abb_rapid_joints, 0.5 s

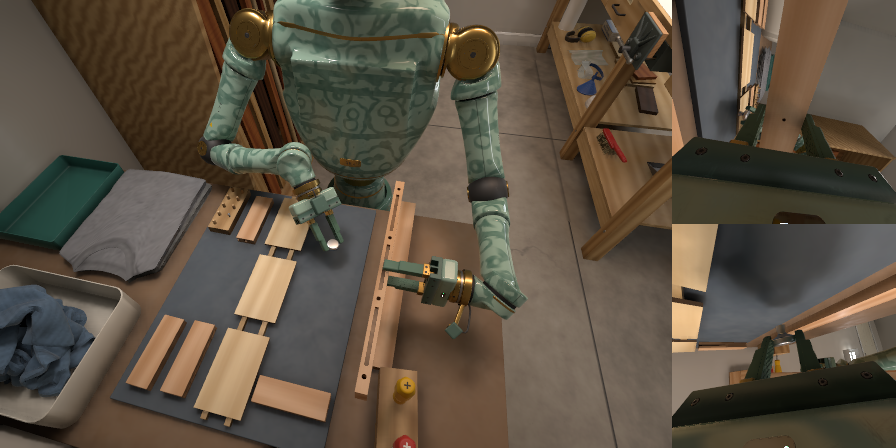R joints 33 29 -64 129 34 -79 51, 402 7 883, 55 54 -64, -73 68 -5, 31. L joints 32 21 -6 79 146 -109 -134, 500 152 962, -1 -100 -2, 0 -2 100, 50. Torso joints 314. Base. Camera 838 145 1569, -57 -16 -80, -23 97 -3
T_ROB_R: MoveAbsJ [33.4,29.2,-63.6,128.9,34.4,-78.8,51.3], vmax, fine, tool0;
T_ROB_R: g_MoveTo 30.8;
T_ROB_L: MoveAbsJ [31.6,21.4,-5.5,78.7,146.1,-109.1,-133.9], vmax, fine, tool0;
T_ROB_L: g_MoveTo 49.7;
Set_torso [314.4];
Set_base [0.0,0.0,0.0];

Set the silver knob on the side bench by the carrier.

T_ROB_R: MoveAbsJ [26.0,23.1,-67.9,120.5,13.3,-64.2,52.9], vmax, fine, tool0;
T_ROB_R: g_MoveTo 0.0;
T_ROB_L: MoveAbsJ [31.6,21.4,-5.5,78.8,146.3,-109.0,-133.9], vmax, fine, tool0;
T_ROB_L: g_MoveTo 39.3;
